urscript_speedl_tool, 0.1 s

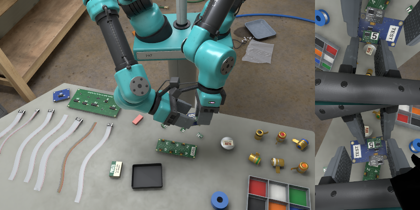R 34 652 451, 87 49 -11, 5 -29 -96, 59. L 81 650 441, -17 94 -30, -5 30 95, 28. Camera 817, -7 79 60, 100 9 0

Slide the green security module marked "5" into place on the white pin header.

speedl(in_tool([0.000, 0.000, 0.000, 0.00, 0.00, 0.00]), a=5) # right
rq_move(121) # right
speedl(in_tool([-0.020, 0.001, -0.036, 0.00, 0.00, 0.00]), a=5) # left
rq_move(179) # left
